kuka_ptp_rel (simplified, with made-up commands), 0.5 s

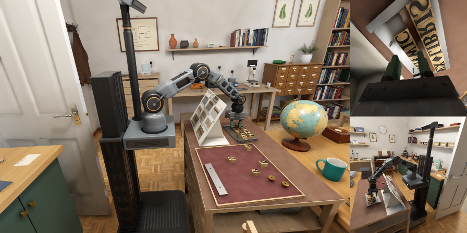R joints -13 57 74 0 49 -64, 606 128 64, 1 0 -100, 97 -22 1, 40. Torso joints 578. Base. Camera 152 -907 574, 3 93 -38, 100 -5 -3

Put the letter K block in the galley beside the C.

PTP_REL {A1 14.10, A2 -3.73, A3 7.55, A4 -0.02, A5 -4.00, A6 32.84}
